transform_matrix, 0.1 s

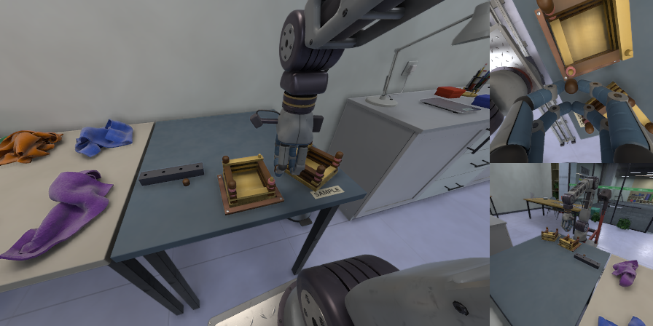R 586 -41 111, 0 0 -100, 92 -40 0, 16, tips 18 -16 146, 18 16 146, -18 7 143, -18 -7 143. Base. Head -20 39. Camera 330 161 375, 73 -27 -63, -34 -94 0
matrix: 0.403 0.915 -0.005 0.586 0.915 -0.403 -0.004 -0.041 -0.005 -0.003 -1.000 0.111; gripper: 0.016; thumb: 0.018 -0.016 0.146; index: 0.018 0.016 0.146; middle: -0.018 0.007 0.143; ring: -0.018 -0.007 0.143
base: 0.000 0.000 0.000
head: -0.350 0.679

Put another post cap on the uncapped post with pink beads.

matrix: 0.403 0.915 -0.005 0.588 0.915 -0.403 -0.004 -0.038 -0.005 -0.003 -1.000 0.107; gripper: 0.001; thumb: 0.018 -0.007 0.142; index: 0.018 0.004 0.142; middle: -0.018 0.005 0.142; ring: -0.018 -0.005 0.142
